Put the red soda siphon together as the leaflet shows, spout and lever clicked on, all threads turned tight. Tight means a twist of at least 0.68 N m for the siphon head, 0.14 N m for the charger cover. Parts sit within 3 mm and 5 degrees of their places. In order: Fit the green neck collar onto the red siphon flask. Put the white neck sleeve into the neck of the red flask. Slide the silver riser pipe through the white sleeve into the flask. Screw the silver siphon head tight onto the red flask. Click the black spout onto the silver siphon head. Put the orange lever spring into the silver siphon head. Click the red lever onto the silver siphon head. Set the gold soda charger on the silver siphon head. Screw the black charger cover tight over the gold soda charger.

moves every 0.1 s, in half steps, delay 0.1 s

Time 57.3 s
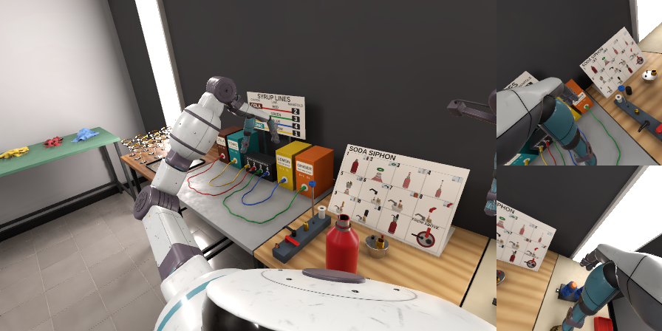C526 R625585364500600500588500548119t521486652i530630654m506630655e632569247 L503594488500600501412500452119t521514652i530370654m506370654e413619436

hold
B499502501
B496506503
B492511507
B488517511
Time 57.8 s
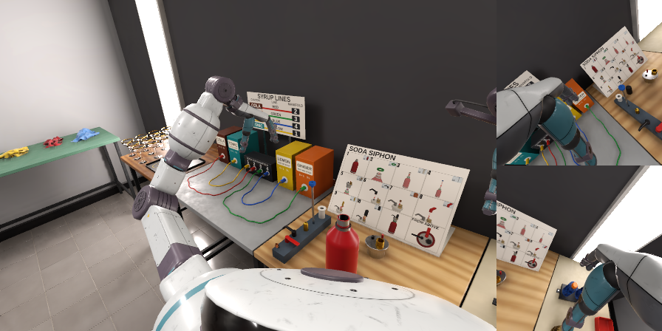C526 R623586366499600500587500549119t521486652i530630654m506630655e630569249 L500593489499600501413500451119t521514652i530370654m506370654e409619436

B485523514
B482528516
B479532519
B477535521
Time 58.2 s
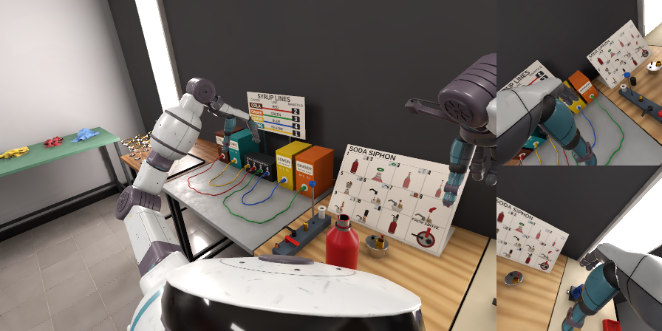C526 R606585378500600500585500552119t521486652i530630654m506630655e620569262 L478594496499600501415500447119t521514652i530370654m506370654e391619439

B475537522
B474538523
B474538523
B475537523
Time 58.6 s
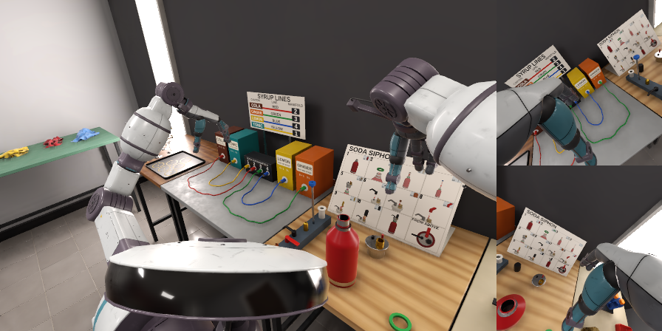C526 R582585395500600500582500558119t521486652i530630654m506630655e604569279 L447594504500600501419500442119t521514652i530370654m506370654e364619441

B476535521
B478532520
B481529517
B484524515
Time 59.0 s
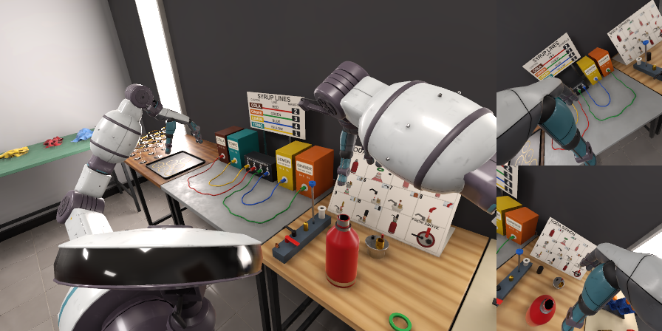C526 R560585408500600500578500562119t521486652i530630654m506630655e589569294 L419594509500600500422500437119t521514652i530370654m506370654e340619441

B487519512
B491514509
B495508505
hold
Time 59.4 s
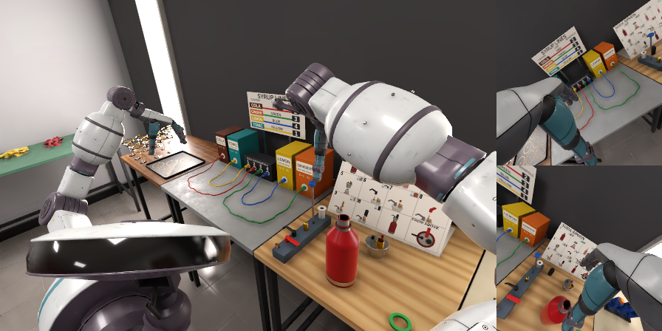C526 R550585413500600500576500564119t521486652i530630654m506630655e582569300 L406594511500600500424500435119t521514652i530370654m506370654e329619441

hold
hold
hold
hold
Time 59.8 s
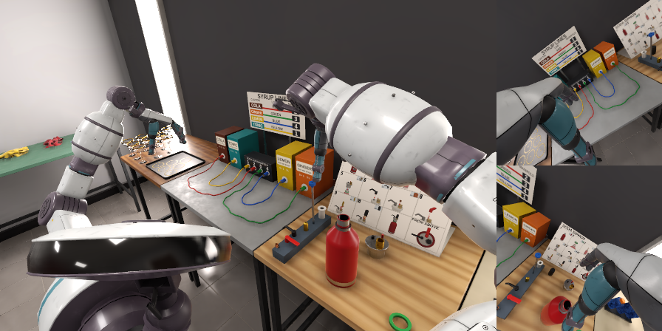C526 R551585413500600500577500564119t521486652i530630654m506630655e582569300 L407593511499600501424500435119t521514652i530370654m506370654e329619441

hold
hold
hold
hold
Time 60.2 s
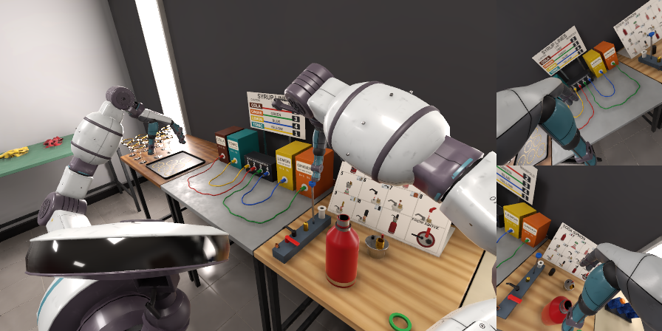C526 R551585413500600500576500564119t521486652i530630654m506630655e582569300 L407594511499600500424500435119t521514652i530370654m506370654e329619441

hold
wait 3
L500500500500498498500
hold
L500498500
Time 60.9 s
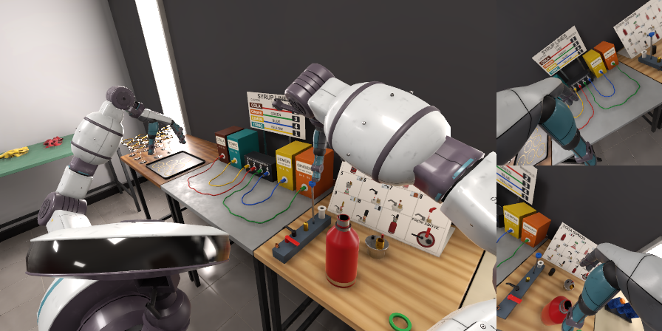C526 R551585413500600500576500564119t521486652i530630654m506630655e582569300 L407594511500600500424500435119t521514652i530370654m506370654e328619441

L500498502498500499500
L502498501497498497500
hold
L500500500500498498500
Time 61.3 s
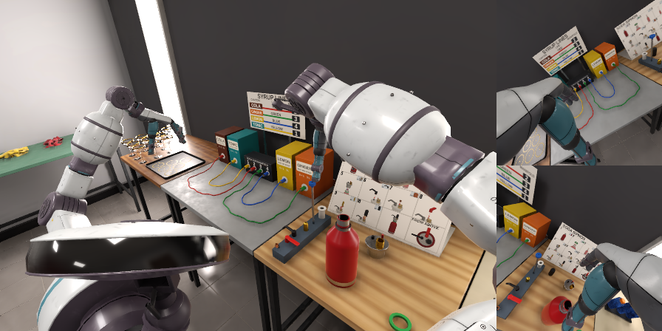C526 R551585413500600500576500564119t521486652i530630654m506630655e582569300 L407593511502600499425500434119t521514652i530370654m506370654e329619441

L500498502499498496500
L500498502499496496500
L500498502497496497500e503504505
L502500501497498497500e503506505
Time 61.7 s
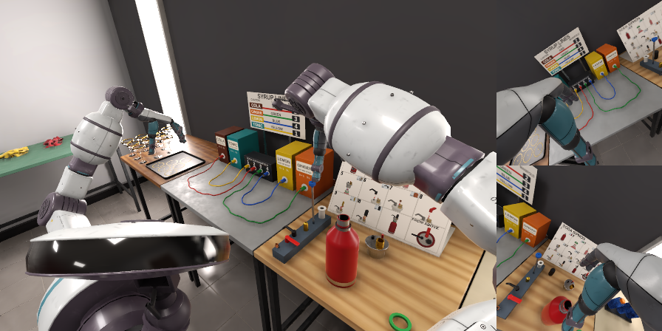C526 R551585413500600500576500564119t521486652i530630654m506630655e582569300 L407593511504600498426502433119t521514652i530370654m506370654e329619441

L502498501497498497500e503504505
L502496501497496497500e500502502
L500496502497496495500e500502502
L502498501499496494500
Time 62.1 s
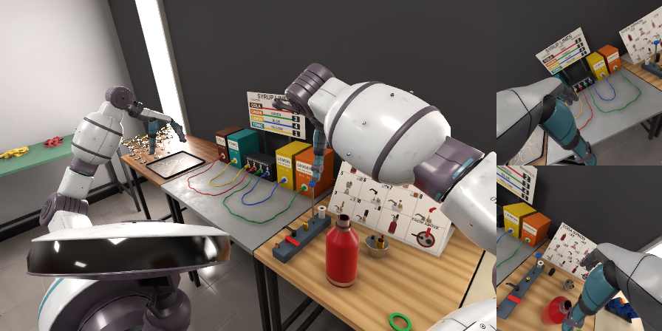C526 R551585413500600500576500564119t521486652i530630654m506630655e582569300 L408592511506600496428502431119t521514652i530370654m506370654e329620441

L502498501497496495500
L502496501497496495500
Re500500500 L502496501497496495500e505506505
L502496501497496495500
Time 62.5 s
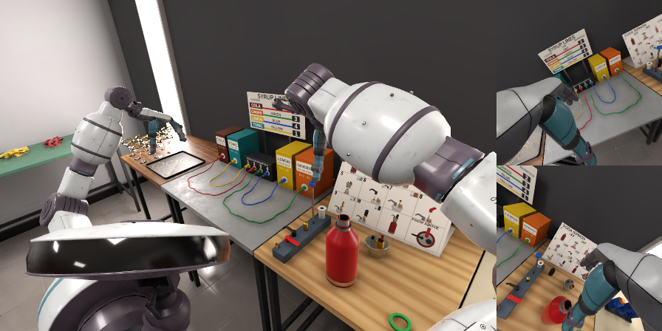C526 R551585413500600500576500564119t521486652i530630654m506630655e582569300 L409592512510599494430503429119t521514652i530370654m506370654e329620442

L502496501497496495500
L503496503496496493500
L505496503496496493500
Re500498500 L503496503496496493500e505506505
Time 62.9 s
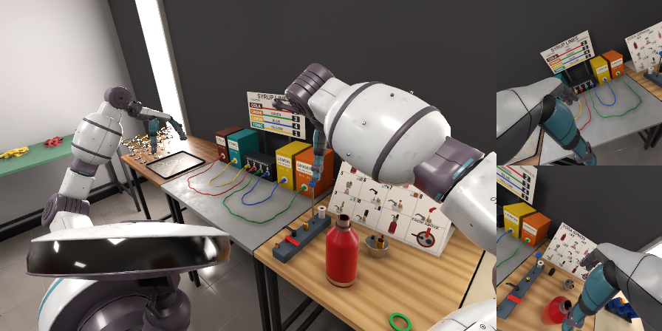C526 R551585413500600500576500564119t521486652i530630654m506630655e582569300 L409591512515599492432504427119t521514652i530370654m506370654e330621442

L505496503497494495500
L505494503494494493500
L505494503494494493500
L503494503494494493500
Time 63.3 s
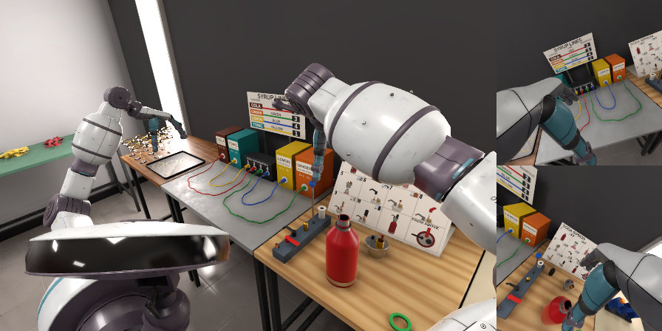C526 R551585413500600500576500564119t521486652i530630654m506630655e582569300 L410590512519597489435504424119t521514652i530370654m506370654e331621443

Re500500500 L503494503496494493500e505506503
L505492503496496491500
L505490503496496491500
L505492503494494493500
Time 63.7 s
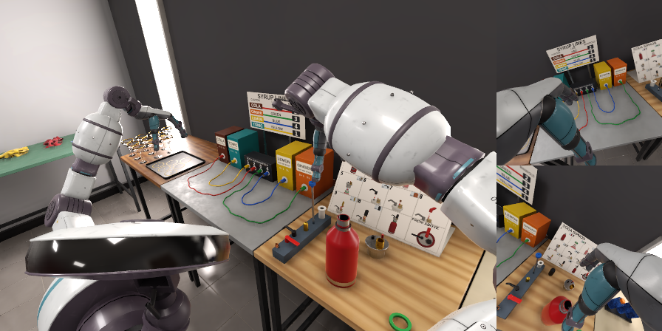C526 R551585413500600500576500564119t521486652i530630654m506630655e582569300 L411588513525596487438505422119t521514652i530370654m506370654e331622443

Re500500500 L506492500494494493500e505504505
L506490500494494491500e507504504
L505488503494494491500e505504503
Re500502502 L505490505494494491500e505504505
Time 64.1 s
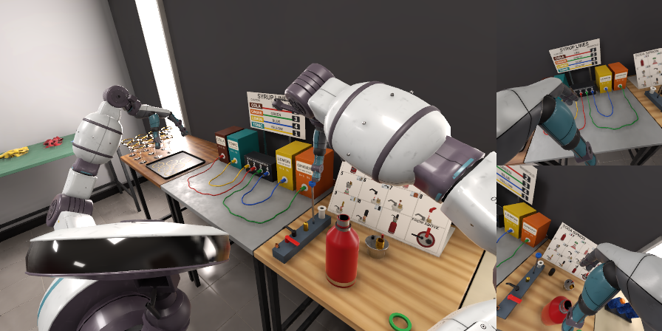C526 R551585413500600500576500564119t521486652i530630654m506630655e582569300 L413586513531594484441505419119t521514652i530370654m506370654e332622444

L505490505494494491500e505502503
L505488503494494491500e504502501
Re500500500 L505490503494494491500e505502503
L507490502494494491500e505502503
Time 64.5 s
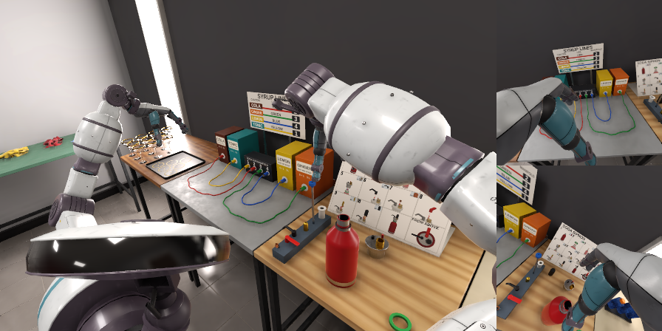C526 R551585413500600500576500564119t521486652i530630654m506630655e582570300 L414584514537591481445504417119t521514652i530370654m506370654e333622445

Re500498500 L507486502494494491500e505502505
L505488503494494493500
L505484503494494491500
L505488503494494491500
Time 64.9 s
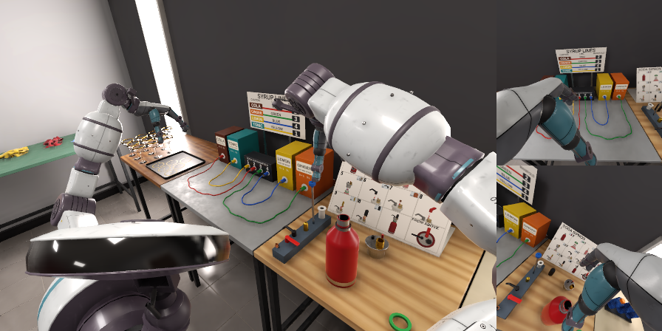C526 R551585413500600500576500564119t521486652i530630654m506630655e582569300 L415581514543588479449504414119t521514652i530370654m506370654e334622446

Re500500500 L505486503494494491500e505502505
L505484503494494491500e505502505
Re500500500 L505482503494494491500e508500506
L505484503492494492500e503498505
